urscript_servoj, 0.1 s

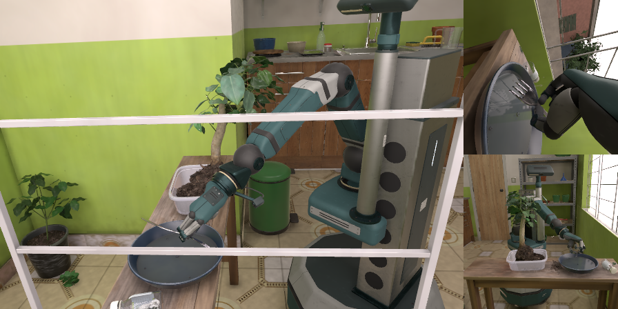R joints -87 26 94 -2 -38, 105 699 63, 39 47 -79, -45 85 28, 0, tips 17 36 106, 19 55 107, 6 44 65. Torso joints 218. Camera -433 998 509, 71 -60 -38, -66 -75 -4
servoj([-1.5194, 0.4597, 1.6339, -0.0436, -0.6605])
rq_move(255)
set_thumb([0.017, 0.036, 0.106])
set_index([0.019, 0.055, 0.107])
set_middle([0.006, 0.044, 0.065])
set_torso([0.218])

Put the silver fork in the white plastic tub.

servoj([-1.4979, 0.3970, 1.7648, -0.1915, -0.6600])
set_thumb([0.018, 0.039, 0.105])
set_index([0.019, 0.053, 0.107])
